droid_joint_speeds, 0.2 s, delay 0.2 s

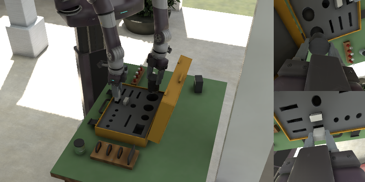R joints -10 47 40 74 -1 19 -33, 455 -121 104, 0 0 -100, 69 -73 0, 35. L joints -11 58 10 90 33 20 -96, 495 58 146, 5 -20 -98, -97 -23 0, 57. Torso joints 977. Base. Camera 1635 -635 1177, -68 36 -64, 47 88 0

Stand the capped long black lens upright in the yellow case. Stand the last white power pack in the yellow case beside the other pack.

[0.00, 0.00, 0.00, 0.00, 0.00, 0.00, 0.00, 0.69, -0.01, 0.02, 0.00, -0.03, -0.01, 0.01, 0.03, 0.47, 0.000, 0.000, 0.000, 0.00]
